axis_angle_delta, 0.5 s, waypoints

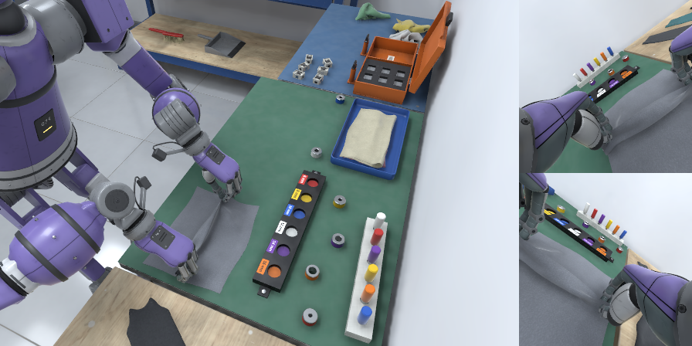R 424 -92 21, 2 0 -100, 100 1 2, 1, tips 16 42 122, 21 57 124, 4 58 124, -13 56 121. L 424 101 48, 2 0 -100, -100 -1 -2, 0, tips 16 -44 123, 21 -57 125, 4 -55 124, -13 -52 122. Base. Camera 736 -380 731, -28 62 -73, 91 40 0

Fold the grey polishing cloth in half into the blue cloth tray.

right gripper: 0.0; thumb: 0.0 0.2 -0.1; index: 0.0 -0.2 -0.1; middle: 0.0 0.0 0.0; ring: 0.0 0.1 0.0
left position: -0.1 0.0 -0.1; gripper: 1.6; thumb: -0.1 1.2 0.2; index: 0.0 -0.5 0.0; middle: 0.0 -0.7 0.1; ring: 0.0 -1.0 0.0
base: 0.0 0.0 0.0
